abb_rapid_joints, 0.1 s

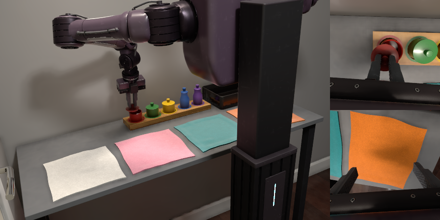R joints 20 107 -44 140 -61 -4 116, 260 -342 154, 0 5 -100, 22 -97 -5, 110. L joints 86 49 -106 108 -65 -17 141, 475 196 110, 21 -1 -98, -8 -100 0, 15. Torso joints 794. Base. Camera -757 625 646, 83 -39 -41, -45 -89 -7
T_ROB_R: MoveAbsJ [19.8,106.9,-43.7,139.9,-60.8,-4.5,116.3], vmax, fine, tool0;
T_ROB_R: g_MoveTo 110.0;
T_ROB_L: MoveAbsJ [86.3,49.2,-105.9,107.7,-65.3,-17.5,141.3], vmax, fine, tool0;
T_ROB_L: g_MoveTo 14.7;
Set_torso [793.9];
Set_base [0.0,0.0,0.0];

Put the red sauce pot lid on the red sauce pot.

T_ROB_R: MoveAbsJ [19.9,107.1,-43.7,140.1,-60.7,-4.4,116.3], vmax, fine, tool0;
T_ROB_L: MoveAbsJ [86.5,46.2,-106.5,105.6,-64.8,-17.2,142.3], vmax, fine, tool0;
T_ROB_L: g_MoveTo 12.1;
